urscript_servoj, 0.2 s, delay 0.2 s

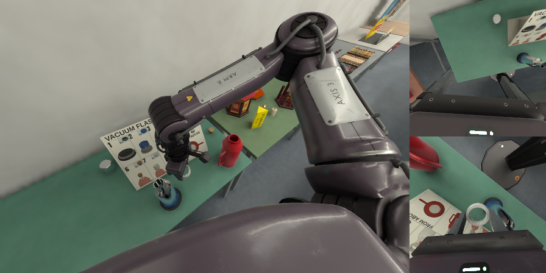R joints 111 15 -109 117 -69 11 -49, 356 -11 194, 0 0 -100, -86 50 0, 53. L joints 10 146 -9 100 -84 55 94, 339 475 469, 0 0 -100, 0 -100 0, 110. Torso joints 775. Base. Head -18 52. Camera 126 -21 679, 58 -19 -79, -31 -95 0
servoj([1.9320, 0.2665, -1.9049, 2.0476, -1.1996, 0.1989, -0.8523]) # right
rq_move(131) # right
servoj([0.1767, 2.5496, -0.1494, 1.7532, -1.4690, 0.9621, 1.6342]) # left
rq_move(0) # left
set_torso([0.775])
set_base([0.000, 0.000, 0.0000])
set_head([-0.3127, 0.9081])

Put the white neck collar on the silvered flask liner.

servoj([2.1011, 0.1125, -1.8029, 1.9841, -1.1946, 0.4131, -0.7237]) # right
rq_move(138) # right
servoj([0.1771, 2.5478, -0.1494, 1.7544, -1.4677, 0.9604, 1.6362]) # left
set_base([0.000, 0.000, -0.0006])
set_head([-0.3102, 0.9079])
